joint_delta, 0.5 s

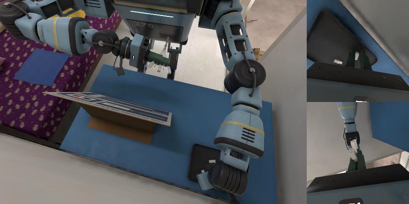R joints -52 145 86 128 58 -10 -53, 386 95 280, 4 98 -20, -2 -20 -98, 1. L joints 115 23 -92 33 90 -82 38, 697 328 18, 1 1 -100, 46 -89 0, 15. Torso joints 339. Base. Camera 738 126 699, -42 -9 -90, -21 98 0

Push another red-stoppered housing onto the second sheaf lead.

R499500501500500499500499 L522515507532496474516485 B500500500
